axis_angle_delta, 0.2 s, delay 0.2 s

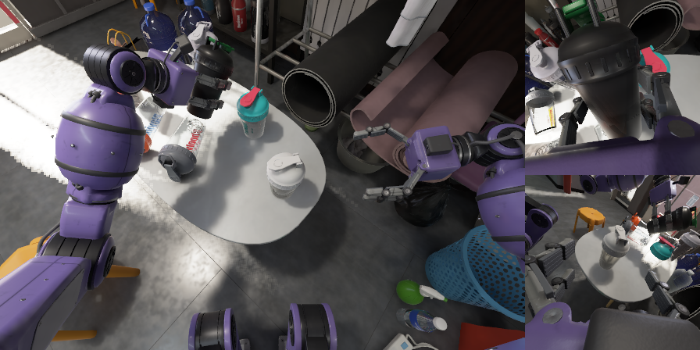R 494 -235 604, 8 95 -31, 98 -3 17, 127. L 748 105 621, 60 -45 -66, -66 -74 -9, 78. Camera 258 -4 1025, 47 -3 -88, -7 -100 0

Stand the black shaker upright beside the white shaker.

right position: 0.0 0.0 0.0; rotation: -0.94 0.33 0.09 0.2; gripper: 12.8
left position: -7.0 -1.9 -0.4; rotation: -0.66 -0.75 -0.03 17.8; gripper: 6.3
